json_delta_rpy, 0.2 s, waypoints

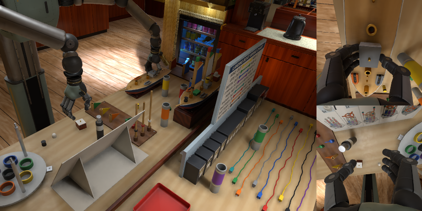R 577 -187 1055, 0 -1 -100, -20 -98 1, 64, tips 0 -41 145, 23 40 146, 0 40 146, -23 40 147. L 514 568 927, -1 1 -100, 99 -14 -1, 44, tips 0 31 144, 23 -30 146, 0 -30 146, -23 -30 146. Base. Camera 1296 -780 1726, -38 72 -57, 85 51 7

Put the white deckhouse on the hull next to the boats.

{"right": {"position": {"x": 0.0, "y": -0.1, "z": 0.0}, "rotation": {"roll": 0.1, "pitch": 0.0, "yaw": 0.0}, "grip": 0.51, "thumb": {"thumb_x": 0.0, "thumb_y": -0.1, "thumb_z": 0.0}, "index": {"index_x": 0.0, "index_y": 0.4, "index_z": 0.0}, "middle": {"middle_x": 0.0, "middle_y": 0.4, "middle_z": 0.0}}, "left": {"position": {"x": -0.4, "y": 0.1, "z": -2.5}, "rotation": {"roll": -0.1, "pitch": 0.0, "yaw": 0.0}, "grip": 0.23, "thumb": {"thumb_x": 0.0, "thumb_y": -9.8, "thumb_z": -2.4}, "index": {"index_x": 0.0, "index_y": 5.1, "index_z": -0.7}, "middle": {"middle_x": 0.0, "middle_y": 5.2, "middle_z": -0.8}, "ring": {"ring_x": 0.0, "ring_y": 5.1, "ring_z": -0.7}}}
